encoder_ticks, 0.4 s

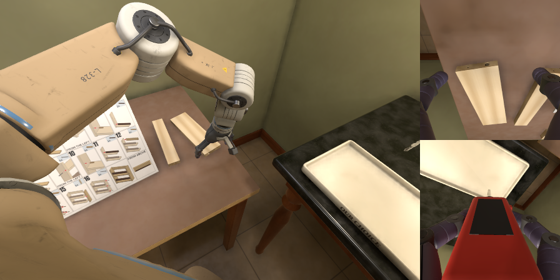R joints 141 7 -111 75 -85 39 69, 449 -147 444, 25 1 -97, 10 99 3, 34, tips 0 -26 145, 0 25 146. L joints 97 9 -129 73 -65 4 127, 475 263 78, 11 26 -96, -89 46 2, 102, tips 0 59 146, 0 -59 147. Torso joints 530. Base. Camera 88 41 618, 57 35 -74, 52 -86 0
3657,2126,779,2896,1085,2488,2831,34,0,-26,145,0,25,146,3150,2156,577,2878,1303,2094,3493,102,0,59,146,0,-59,147,530,0,0,2048

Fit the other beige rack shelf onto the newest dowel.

3658,2126,780,2896,1084,2490,2829,19,0,13,124,0,-27,111,3089,2102,562,2614,1278,2134,3400,102,0,59,146,0,-59,147,530,0,0,2048
